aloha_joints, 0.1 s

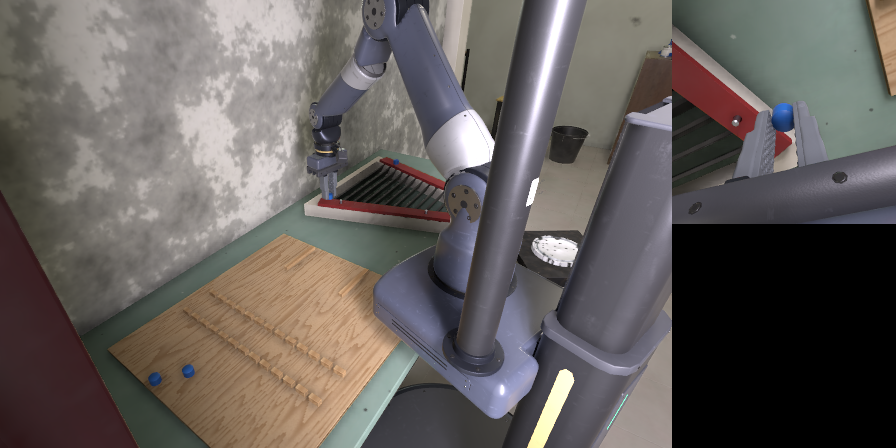R joints 0 47 82 0 51 -9, 545 -3 110, -1 0 -100, -15 99 0, 18. Torso joints 529. Base. Camera -268 546 615, 70 -49 -53, -59 -81 -3
[0.009, 0.829, 1.439, 0.004, 0.882, -0.157, 0.17, 0.529, 0.000, 0.000, 0.000]

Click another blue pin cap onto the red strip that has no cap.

[0.087, 0.874, 1.374, -0.003, 0.900, -0.231, 0.00, 0.529, 0.000, 0.000, 0.000]
